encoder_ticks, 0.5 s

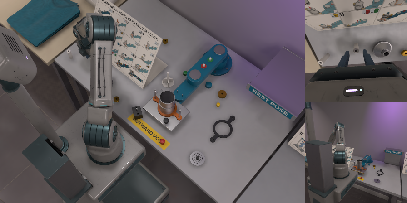R joints -34 44 28 105 -32 39 81, 345 417 85, 0 -1 -100, 0 -100 1, 42. Torso joints 562. Base. Camera -160 -522 1555, 32 33 -89, 68 -73 -3
1656,2554,2369,3240,1688,2493,2971,42,562,0,0,2048

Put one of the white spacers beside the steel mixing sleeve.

1635,2591,2340,3238,1669,2454,2986,42,562,0,0,2048
